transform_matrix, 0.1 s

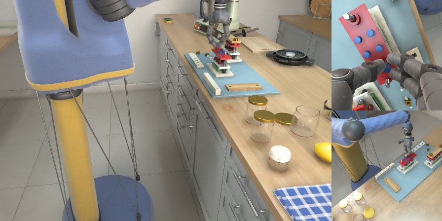R 705 12 1086, 1 -1 -100, -69 72 -1, 3, tips 0 -14 176, 15 9 176, -15 15 178. Base. Camera -206 -1273 1518, 37 79 -48, 91 -42 0
matrix: -0.725 -0.689 0.007 0.705 -0.689 0.725 -0.010 0.012 0.002 -0.012 -1.000 1.086; gripper: 0.003; thumb: 0.000 -0.014 0.176; index: 0.015 0.009 0.176; middle: -0.015 0.015 0.178
base: 0.000 0.000 0.000

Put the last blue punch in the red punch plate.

matrix: -0.725 -0.689 0.005 0.705 -0.689 0.724 -0.009 0.012 0.003 -0.010 -1.000 1.079; gripper: 0.000; thumb: 0.000 -0.011 0.175; index: 0.015 0.009 0.177; middle: -0.015 0.010 0.177
